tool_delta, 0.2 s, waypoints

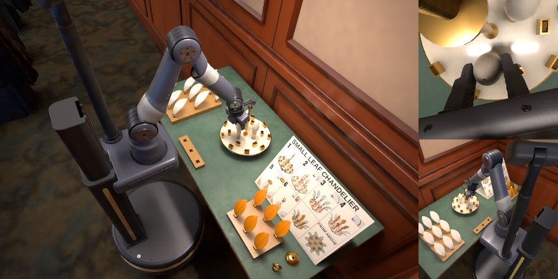R 157 969 875, 22 96 19, 64 0 -77, 34. Base. Camera 1096, 1 78 63, 100 -1 0

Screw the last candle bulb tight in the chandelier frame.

R499499500491501533487 B500500500
